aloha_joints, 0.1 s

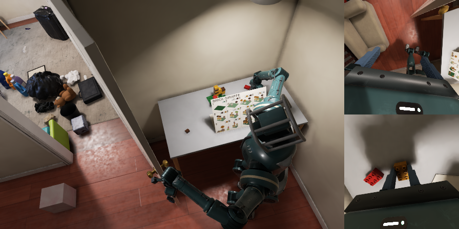R joints 73 100 -128 66 -56 43 -98, 127 -714 25, -1 0 -100, -74 67 0, 30. L joints -22 133 35 84 129 -99 19, 431 367 491, 0 0 -100, 0 -100 0, 110. Torso joints 428. Base. Camera 194 616 1625, 29 -49 -82, -94 -32 -14
[-0.382, 2.323, 0.615, 1.470, 2.251, -1.721, 0.328, 1.00, 1.268, 1.753, -2.243, 1.148, -0.982, 0.755, -1.716, 0.28, 0.428, 0.000, 0.000, 0.000]

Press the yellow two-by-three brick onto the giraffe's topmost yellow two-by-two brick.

[-0.382, 2.322, 0.615, 1.469, 2.251, -1.722, 0.327, 1.00, 1.220, 1.837, -2.054, 1.237, -1.136, 0.851, -1.611, 0.00, 0.428, 0.000, 0.000, 0.000]
